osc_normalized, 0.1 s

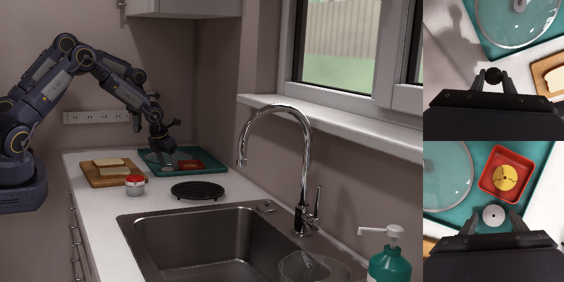R 618 -61 30, 32 13 -94, 38 -92 0, 70. L 569 241 116, 0 0 -100, -48 -87 1, 36. Base. Camera 99 -1709 521, 38 90 -22, 92 -38 3

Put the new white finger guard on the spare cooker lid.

[0.001, -0.004, -0.007, 0.000, 0.000, 0.000, -0.27, 0.000, 0.000, 0.000, 0.000, 0.000, 0.000, 0.52, 0.000, 0.000, 0.000]
